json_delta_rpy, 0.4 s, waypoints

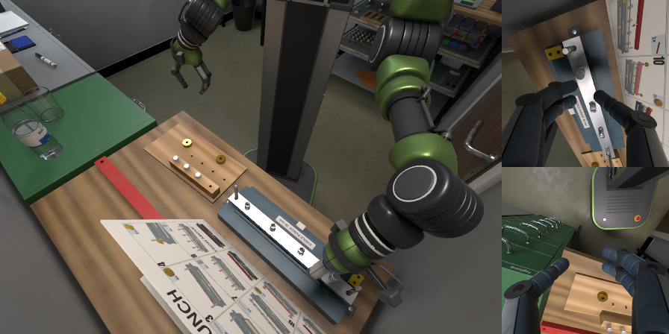R 151 -293 104, 0 0 -100, -6 100 0, 44, tips 0 -31 145, 12 30 147, -12 30 147. L 575 212 123, -3 0 -100, 70 -72 -2, 22, tips 0 20 145, 12 -19 147, -12 -19 147. Base. Camera 733 97 604, -55 -17 -82, -33 95 2

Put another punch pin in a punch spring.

{"right": {"position": {"x": -0.5, "y": -0.6, "z": -0.1}, "rotation": {"roll": 0.1, "pitch": -0.1, "yaw": 0.0}, "thumb": {"thumb_x": 0.0, "thumb_y": 0.5, "thumb_z": -0.1}, "index": {"index_x": 0.0, "index_y": -0.3, "index_z": 0.0}, "middle": {"middle_x": 0.0, "middle_y": 0.6, "middle_z": -0.1}}, "left": {"position": {"x": -64.8, "y": -142.5, "z": 40.4}, "rotation": {"roll": 0.1, "pitch": -0.7, "yaw": -2.6}, "thumb": {"thumb_x": 0.0, "thumb_y": 0.1, "thumb_z": 0.0}, "index": {"index_x": 0.0, "index_y": -0.2, "index_z": -0.1}, "middle": {"middle_x": 0.0, "middle_y": -0.7, "middle_z": 0.0}}, "base": {"forward": 0.0, "left": 0.2, "turn_left": 0.0}}
